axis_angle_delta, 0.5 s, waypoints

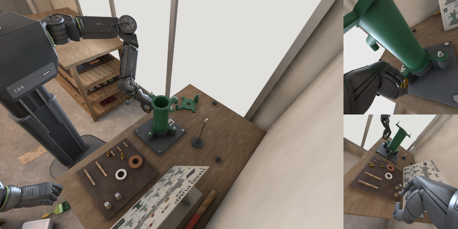R 442 -281 205, 0 0 -100, 64 77 0, 10, tips 14 23 91, 14 55 92, 6 37 62, -8 34 56, -18 33 50. L 481 268 113, 0 0 -100, -89 -46 0, 6, tips 12 -29 105, 20 -48 106, 4 -48 105, -8 -35 47, -18 -35 43. Base. Camera 828 -252 839, -22 60 -77, 90 43 7

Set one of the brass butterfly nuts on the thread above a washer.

right position: 0.0 0.0 0.0; thumb: 0.0 0.0 0.0; index: 0.0 0.0 0.0; middle: 0.0 0.0 0.0; ring: 0.0 0.0 0.0; little: 0.0 0.0 0.0
left position: 4.1 3.4 -0.7; rotation: 0.07 0.05 1.00 2.1; gripper: 0.0; thumb: 0.4 -1.9 -0.7; index: -0.3 1.2 -0.4; middle: 0.0 0.8 -0.4; ring: -0.1 -0.1 -0.1; little: 0.0 0.0 0.0
base: 0.0 0.0 0.0
